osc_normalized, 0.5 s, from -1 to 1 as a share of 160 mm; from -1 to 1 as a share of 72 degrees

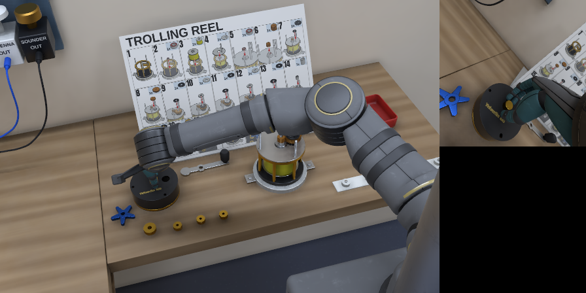R 508 369 870, 0 0 -100, 100 4 0, 21, tips 13 22 105, 20 57 106, 6 56 105. Base. Camera -220 350 1658, 70 -13 -70, -23 -97 -6

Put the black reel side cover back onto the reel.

[0.000, 0.000, 0.000, 0.000, 0.000, 0.000, 1.00, 0.001, -0.001, -0.001, 0.001, 0.005, -0.002, 0.000, 0.010, 0.000, 0.000, 0.000, 0.000]
